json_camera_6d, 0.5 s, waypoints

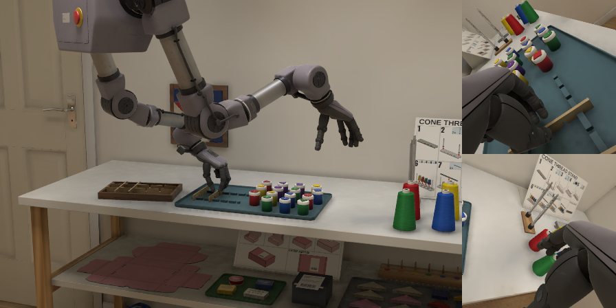R 294 -28 1866, 0 98 20, 82 -12 56, 96, tips 15 -12 123, 26 105 124, 5 106 125, -16 106 122, -40 102 103. L -50 118 2271, 9 98 17, -94 2 34, 12, tips 15 -33 125, 22 -61 125, 5 -61 125, -11 -40 66, -27 -38 60. Base. Camera 610, 0 -98 -20
{"right": {"position": [0.294, -0.028, 1.866], "rotation": [-0.567, -0.164, 0.807, 0.824, -0.115, 0.555], "gripper": 0.096, "thumb": [0.015, -0.012, 0.123], "index": [0.026, 0.105, 0.124], "middle": [0.005, 0.106, 0.125], "ring": [-0.016, 0.106, 0.122], "little": [-0.040, 0.102, 0.103]}, "left": {"position": [-0.050, 0.118, 2.271], "rotation": [-0.335, 0.188, -0.923, -0.938, 0.023, 0.345], "gripper": 0.012, "thumb": [0.015, -0.033, 0.125], "index": [0.022, -0.061, 0.125], "middle": [0.005, -0.061, 0.125], "ring": [-0.011, -0.040, 0.066], "little": [-0.027, -0.038, 0.060]}, "base": [0.000, 0.000, 0.000]}

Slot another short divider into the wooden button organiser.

{"right": {"position": [0.294, -0.028, 1.866], "rotation": [-0.567, -0.164, 0.807, 0.824, -0.115, 0.555], "gripper": 0.096, "thumb": [0.015, -0.012, 0.123], "index": [0.026, 0.105, 0.124], "middle": [0.005, 0.106, 0.125], "ring": [-0.016, 0.106, 0.122], "little": [-0.040, 0.102, 0.103]}, "left": {"position": [-0.049, 0.133, 2.275], "rotation": [-0.334, 0.190, -0.923, -0.938, 0.024, 0.345], "gripper": 0.013, "thumb": [0.015, -0.033, 0.125], "index": [0.022, -0.061, 0.125], "middle": [0.005, -0.061, 0.125], "ring": [-0.011, -0.040, 0.066], "little": [-0.027, -0.038, 0.060]}, "base": [0.000, 0.000, 0.000]}
